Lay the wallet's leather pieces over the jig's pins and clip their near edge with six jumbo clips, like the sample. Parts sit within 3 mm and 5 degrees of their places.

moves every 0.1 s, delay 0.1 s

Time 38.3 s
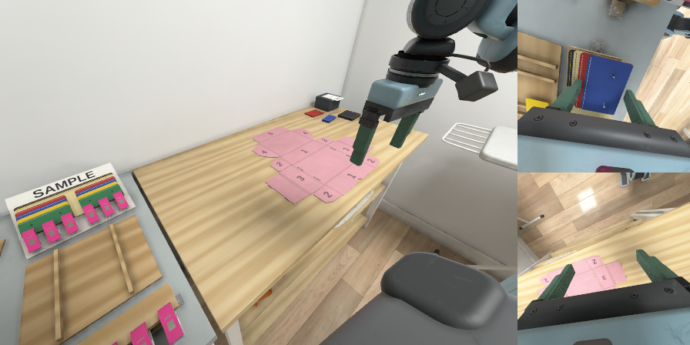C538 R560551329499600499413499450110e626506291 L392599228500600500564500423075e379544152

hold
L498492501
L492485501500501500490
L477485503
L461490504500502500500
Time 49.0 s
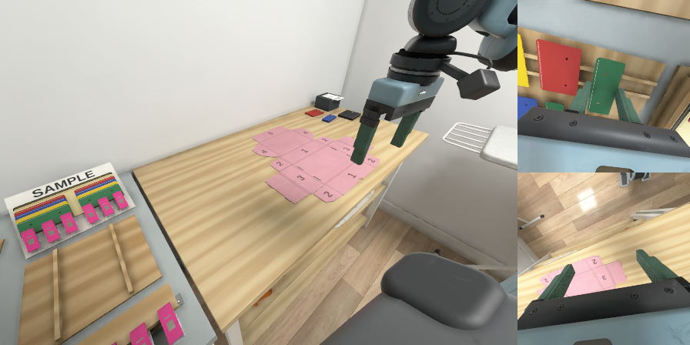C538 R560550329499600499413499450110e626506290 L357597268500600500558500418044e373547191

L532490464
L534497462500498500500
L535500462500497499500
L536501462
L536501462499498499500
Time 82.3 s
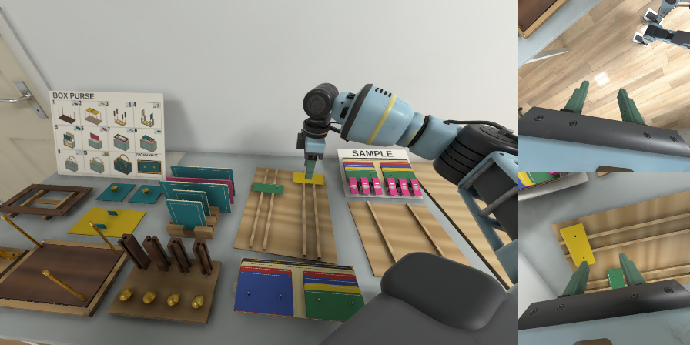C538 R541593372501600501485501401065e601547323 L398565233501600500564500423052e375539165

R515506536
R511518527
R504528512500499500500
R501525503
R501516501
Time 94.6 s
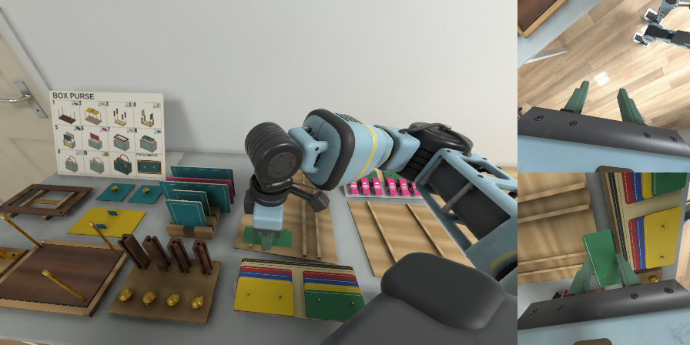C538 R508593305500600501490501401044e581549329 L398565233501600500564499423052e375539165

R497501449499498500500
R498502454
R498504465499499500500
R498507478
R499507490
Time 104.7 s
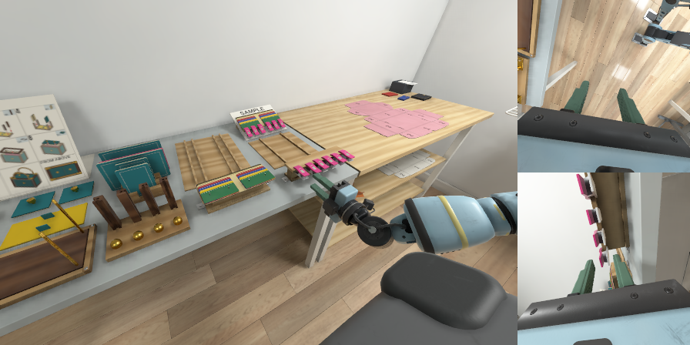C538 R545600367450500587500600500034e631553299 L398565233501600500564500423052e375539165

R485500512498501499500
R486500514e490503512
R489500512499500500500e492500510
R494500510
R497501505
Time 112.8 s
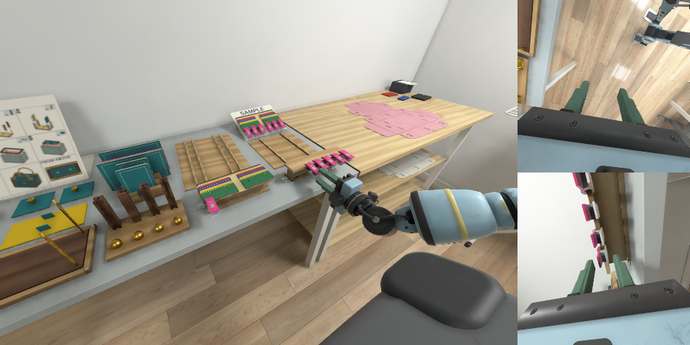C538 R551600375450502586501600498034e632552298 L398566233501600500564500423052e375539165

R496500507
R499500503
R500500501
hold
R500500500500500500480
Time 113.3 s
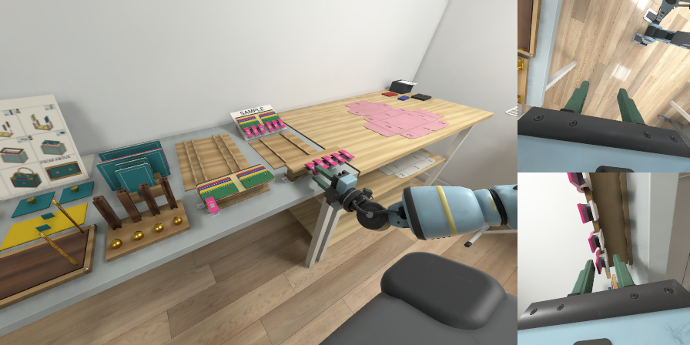C538 R549600378449502586501600498034e631553299 L398566233501600500564500423052e375539165

hold
hold
hold
hold
hold
R499500491
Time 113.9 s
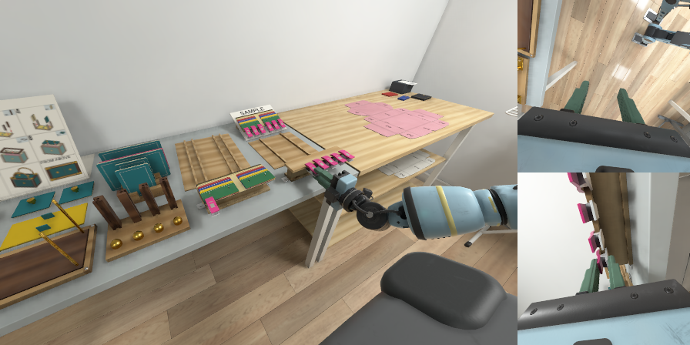C538 R549600378449502586500600498017e631553299 L398566233501600500564500423052e375539165

R494500482
R478500477
R461500475
R452500474e477514523
R451500473
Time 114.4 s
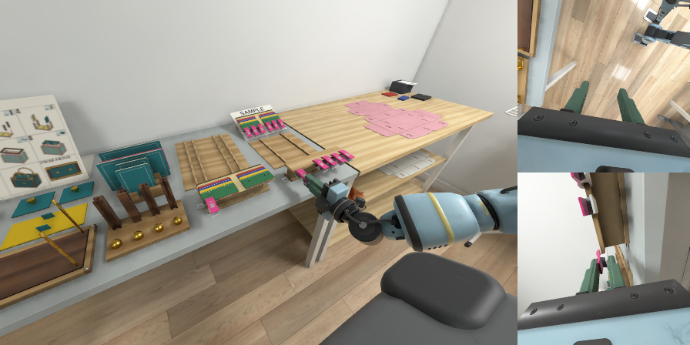C538 R535600366449502586501600498017e626556304 L398566233501600500564500423052e375539165

R451498473501501501500
R452500473
R451500473
R452500473e457522521
R452500473e453522519
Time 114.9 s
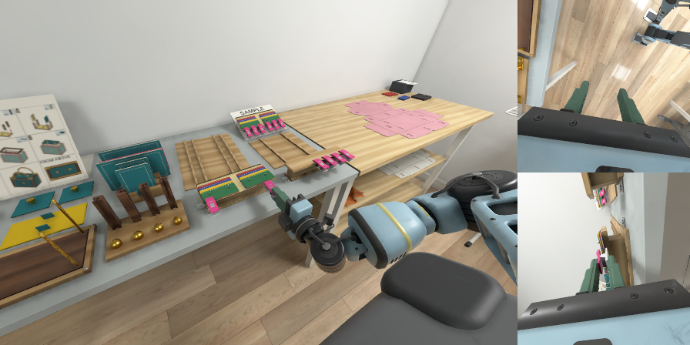C538 R508600350450501587500600499016e606568316 L398565233501600500564500423052e375539165

R453499473500500501500e451522515
R456500475e452522510
R461499478e456519506
R471499484e467513503
R482500490e479508500
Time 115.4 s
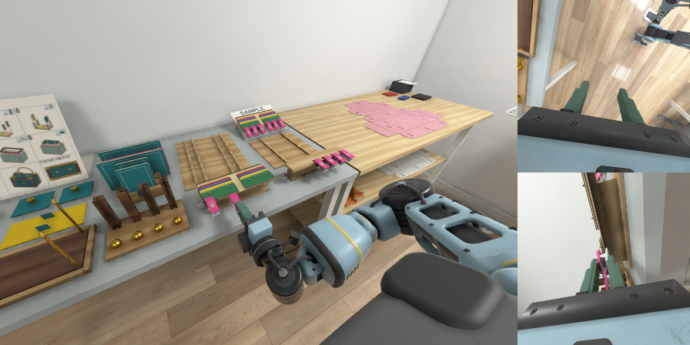C538 R486599338450501587499600499016e582579322 L398565233501600500564500423052e375539165

R491500495e489504500
R496500497
hold
hold
hold
R499501503502500502500
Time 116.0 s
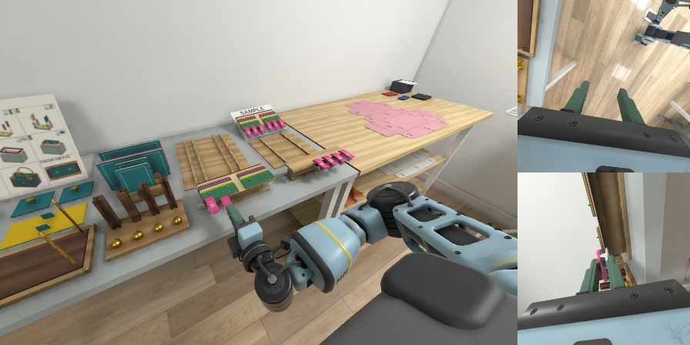C538 R484599336450501587499600499016e579580322 L398565233501600500564500423052e375539165

R497502505502500503500
R495502508501500502500
R494500510
R495500508
R498500504500500500518
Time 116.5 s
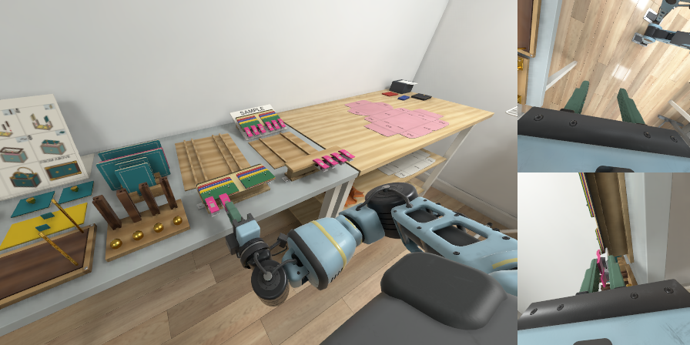C538 R481599340450497587496600501016e578580322 L398565233501600500564500423052e375539165

hold
hold
hold
hold
hold
R504500493
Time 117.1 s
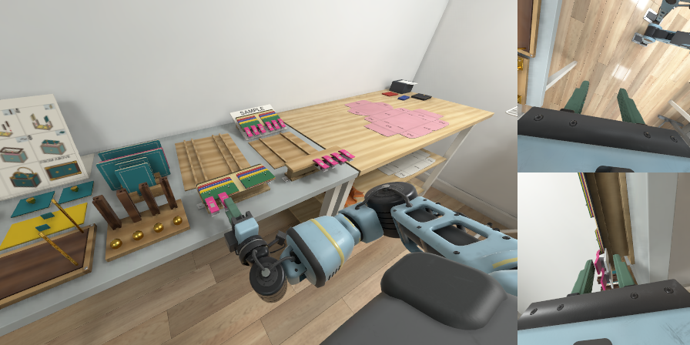C538 R481599340450497587496600501034e578580322 L398565233501600500564500423052e375539165

R510500488
R523500495e520494498
R536500506e535486498
R542499516500500500500e544481496
R544500522499500499500e548479492
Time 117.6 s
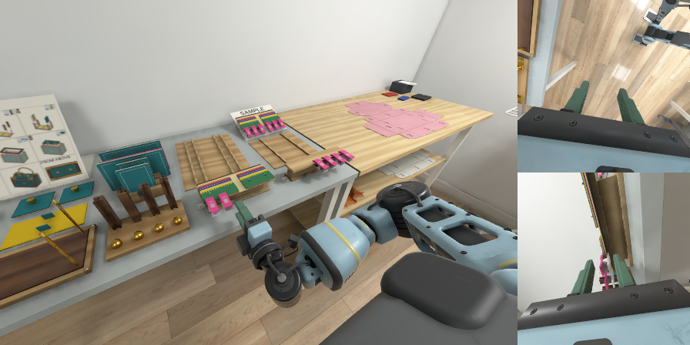C538 R493600340450498587496600501034e591576320 L398566233501600500564500423052e375539165

R544499525e547476489
R544499525500500499500
R544499525500500499500
R544499525
R543500524499500499500
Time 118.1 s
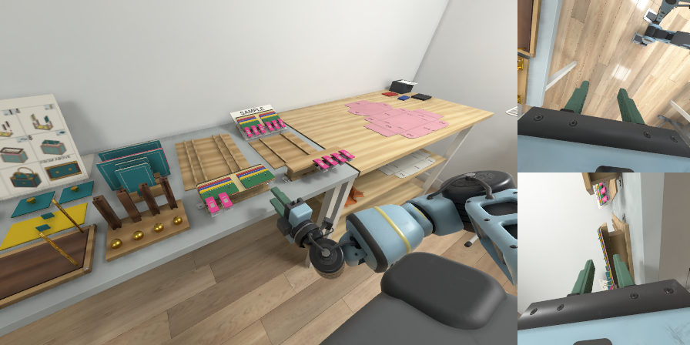C538 R517599354450499587498600500034e616563311 L398565233501600500564500423052e375539165

R544500525
R544499525500500499500
R544499525500500499500
R544500525499500499500
R543500524499500499500
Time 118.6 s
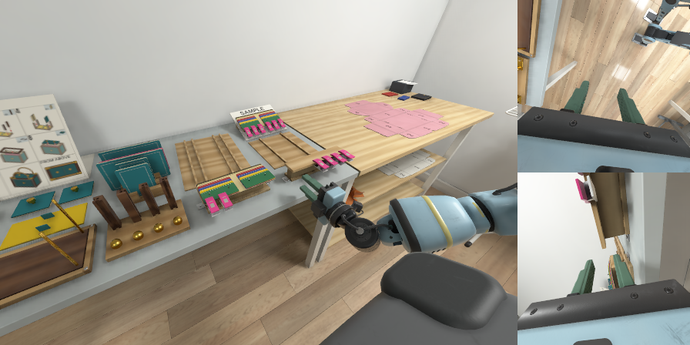C538 R542599368450501587499600499034e630553299 L398565233501600500564500423052e375539165

R538499521
R532500517
R523500513500500499500
R514499508
R507499504
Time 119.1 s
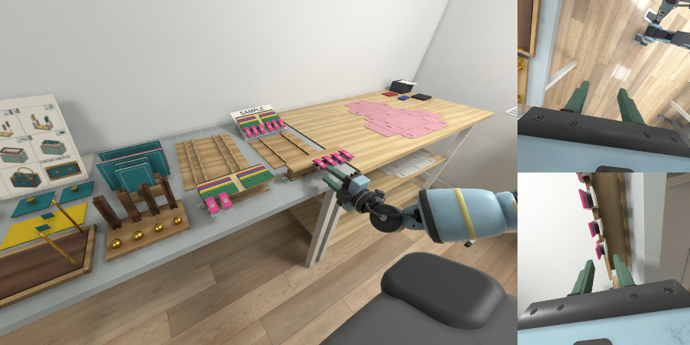C538 R559599377450502587501600498034e635549293 L398565233501600500564500423052e375539165

R503500502
hold
hold
R496501506
R492502512499501500500
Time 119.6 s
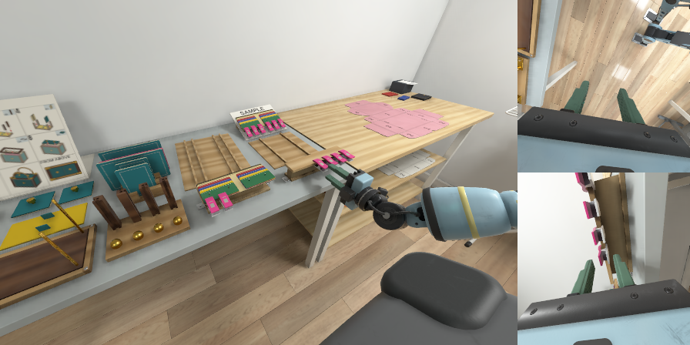C538 R560599378450502587501600498034e635549294 L398565233501600500564500423052e375539165

R491502514
R493501512
R496500508
R499500504
R499500501
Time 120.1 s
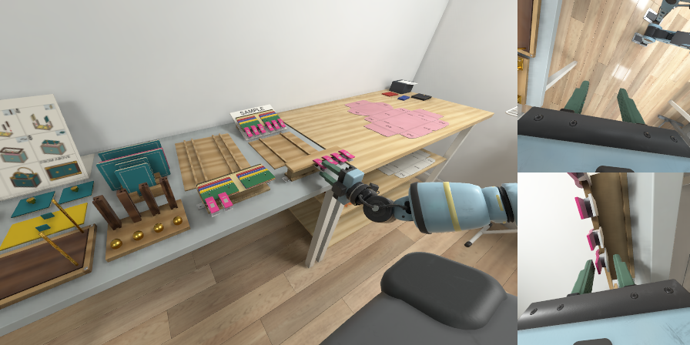C538 R556600384451503587501600497034e632552298 L398565233501600500564500423052e375539165

hold
hold
R500500500500500500479
hold
hold
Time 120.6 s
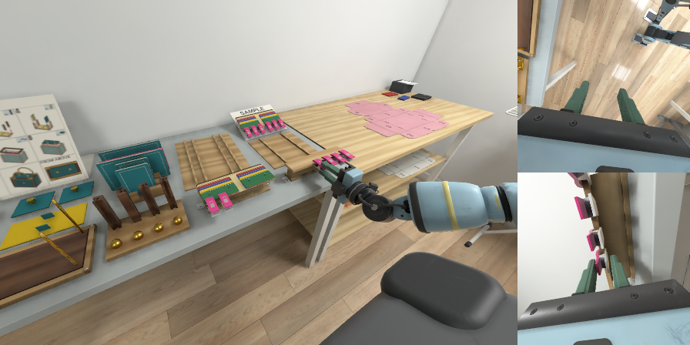C538 R556600384451503587501600497017e632552298 L398565233501600500564500423052e375539165

hold
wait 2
R503501491
R502501481
R485500475
R465499473501500500500
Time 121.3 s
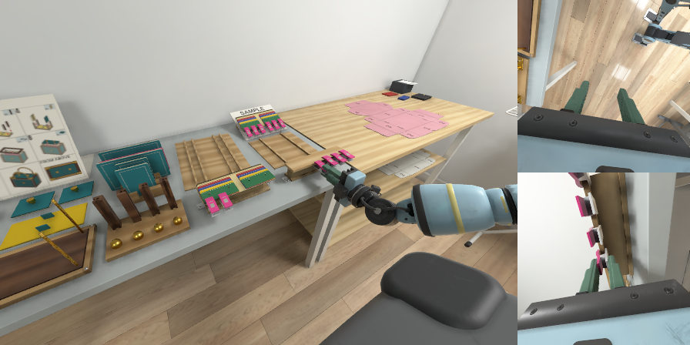C538 R556600379451503587501600497017e633551296 L398565233501600500564500423052e375539165

R453500472
R451501473
R452500473
R452500473501499501500e474520522
R451500473e470521523
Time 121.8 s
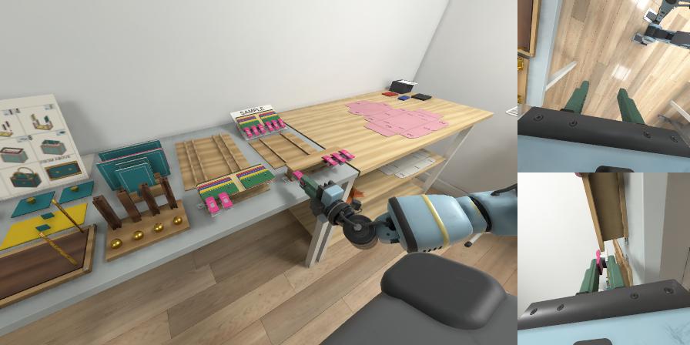C538 R531600363451502587501600498017e623561306 L398565233501600500564500423052e375539165

R451500473e466523522
R452500473e462524521
R453500473e459525518
R454500474500499501500e458525515
R457500476e458522512
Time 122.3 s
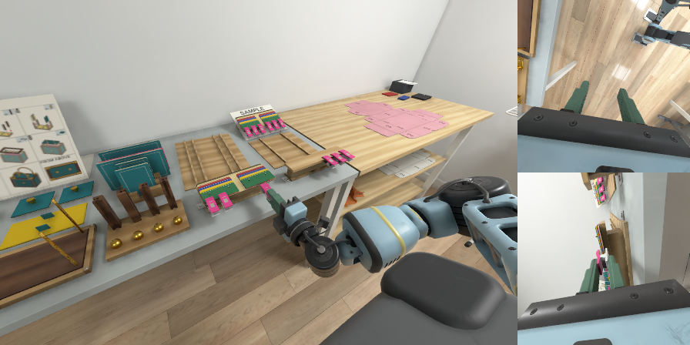C538 R505600348450501587500600499017e601574317 L398565233501600500564500423052e375539165

R468500483
R478500489
R488501495
R494500499
hold
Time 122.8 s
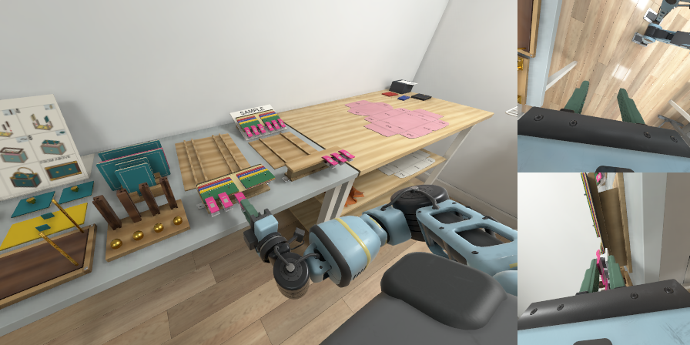C538 R491600341449501586500600499017e590580319 L398565233501600500564500423052e375539165

hold
hold
R499500503501500502500
R496500507502500503500
R494499509
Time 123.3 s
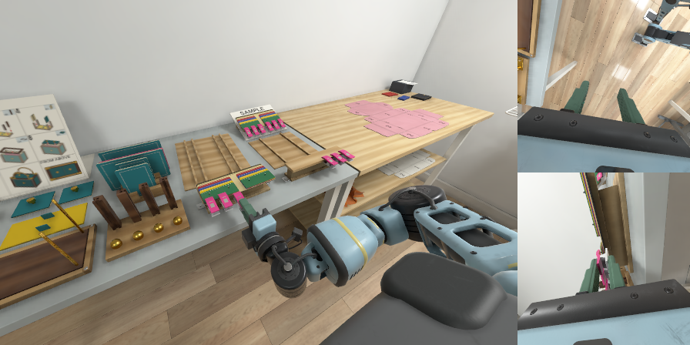C538 R490600343449498586497600501017e589580319 L398565233501600500564500423052e375539165

R494499510
R496499508
R498500504500500500518
hold
hold
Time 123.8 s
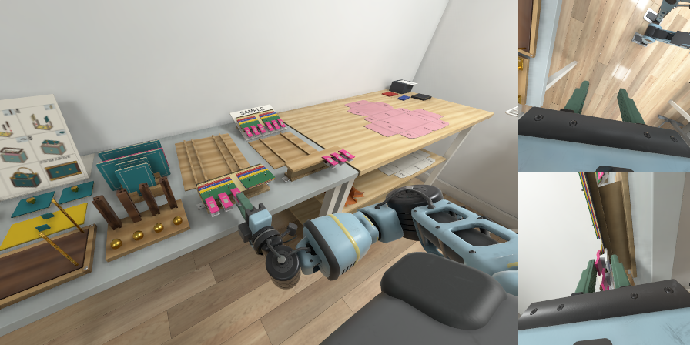C538 R488599346450498586497600501035e588580319 L398565233501600500564500423052e375539165

hold
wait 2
R504500492
R510500487e506500498
R523500492e518494496
R534499501e532487494
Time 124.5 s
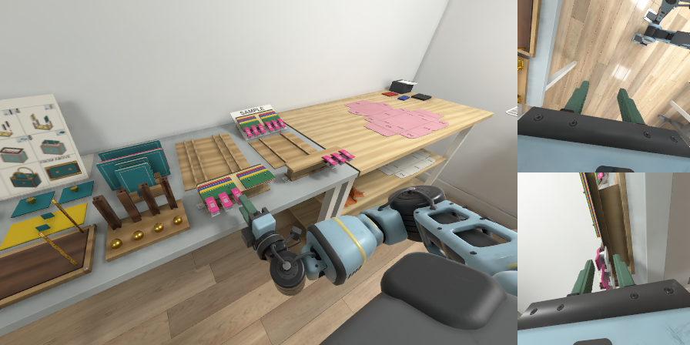C538 R494599343450498586497600501035e593579318 L398565233501600500564500423052e375539165

R541500512499500500500e540481490
R544500522e543475488
R545500526500500499500
R545500525
R545500525500500499500
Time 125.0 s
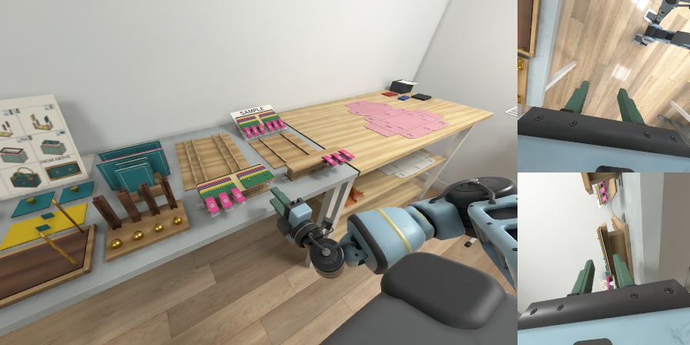C538 R517599354450499586498600500035e615566311 L398565233501600500564500423052e375539165

R546500525499501499500
R546500526499501499500
R544499525
R545500525500500499500
R545500525
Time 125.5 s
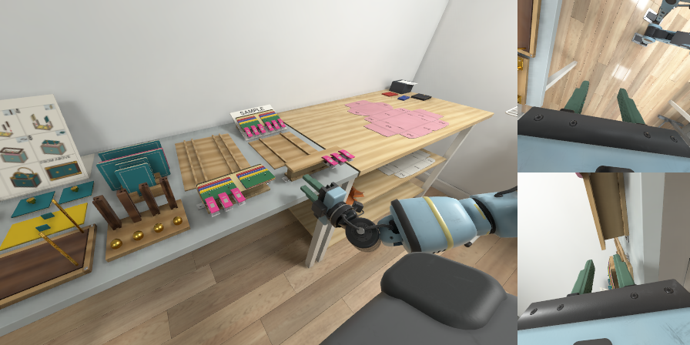C538 R542600368450501587499600499035e630555299 L398565233501600500564500423052e375539165

R545500525499500499500
R544500525499500499500
R540499522
R534500519
R524500513499500499500
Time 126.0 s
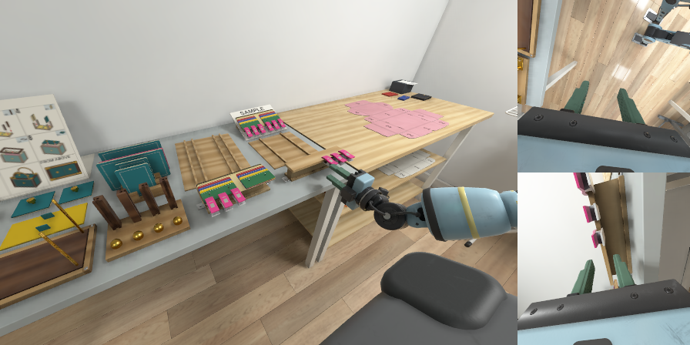C538 R565600381450502587500600498035e635548293 L398565233501600500564500423052e375539165

R515500508
R508500505
R503500502
hold
hold
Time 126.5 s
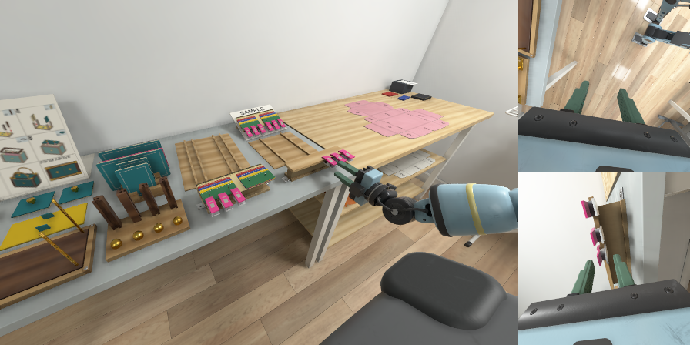C538 R569600383450503587501600497035e636547292 L398565233501600500564500423052e375539165

R496500507500501500500
R493500513
R492500514
R493501512
R496500508
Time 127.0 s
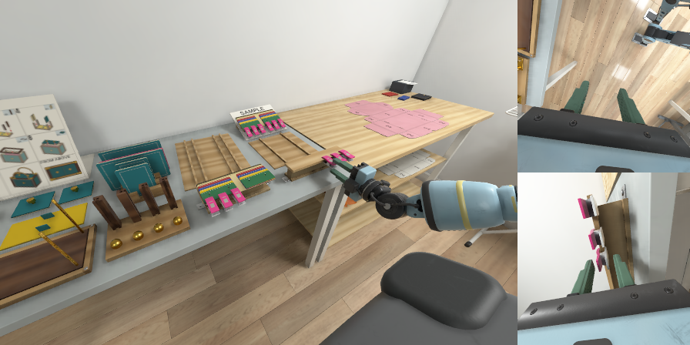C538 R566600389451503587501600497035e634550295 L398565233501600500564500423052e375539165

R498500504
hold
hold
R500500500500500500479
hold
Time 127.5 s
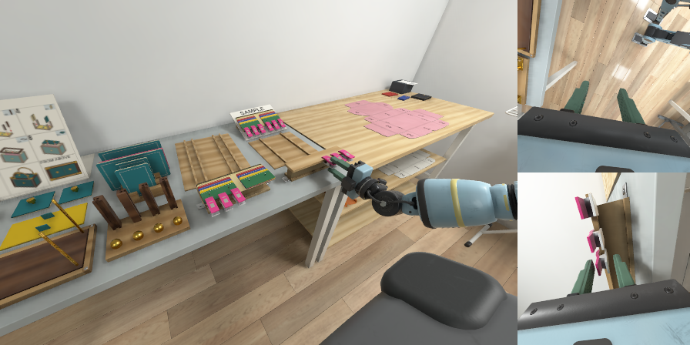C538 R565600390451503587501600497029e633551296 L398565233501600500564500423052e375539165

hold
hold
hold
hold
R503500491
R503500482
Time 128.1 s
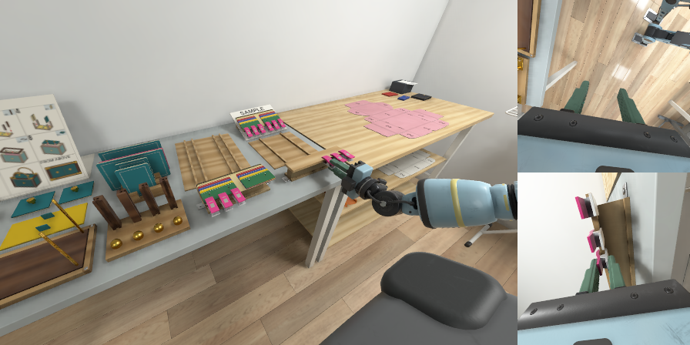C538 R566600388451503587501600497017e634550295 L398565233501600500564500423052e375539165

R486500476
R465500473501500500500
R454500472501500501500
R453500473
R452500473e485514517
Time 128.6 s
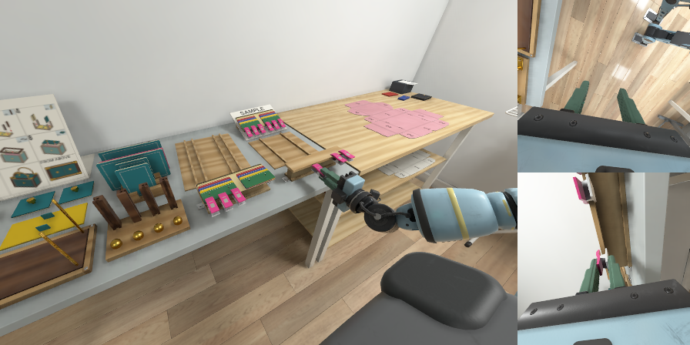C538 R549600374451502587501600498017e632553297 L398565233501600500564500423052e375539165

R451500474e481514521
R451499474501499501500e477517522
R452501473e475520521
R453501473e471522521
R452500474e467524521
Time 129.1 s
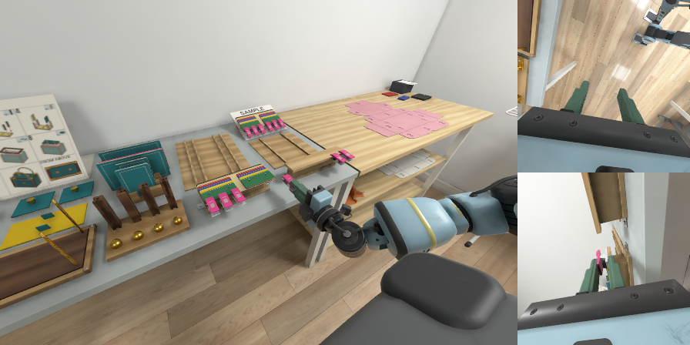C538 R522600359450501587500600499017e619563309 L398565233501600500564500423052e375539165

R455500476e465523519
R459500477500499501500e465521516
R468500482
R478499489
R488499496
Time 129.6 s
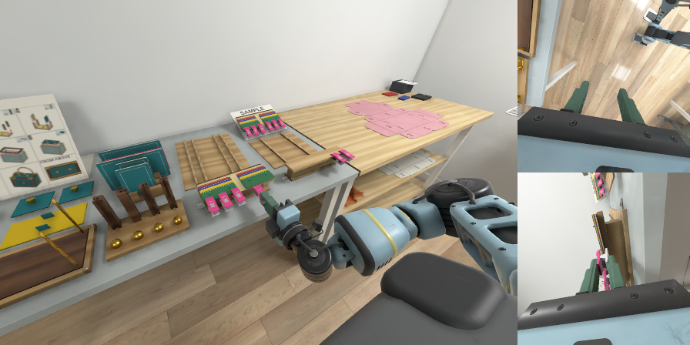C538 R503599348449501586499600499017e602573316 L398565233501600500564500423052e375539165

R494500500
hold
hold
hold
R498501503501501501500
R496501505501501502500
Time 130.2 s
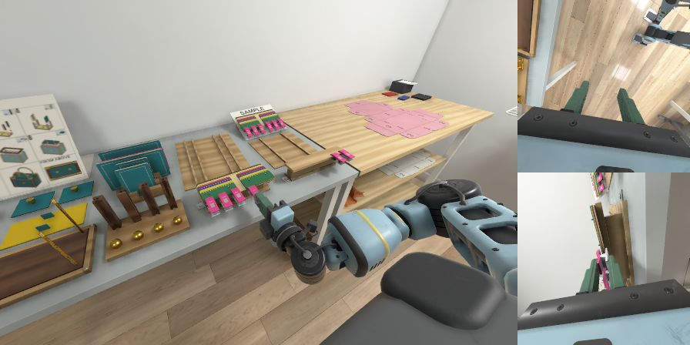C538 R501599348449500586499600499017e600574317 L398565233501600500564500423052e375539165

R495501507
R495500508
R497499506
R499500503500500500518
hold
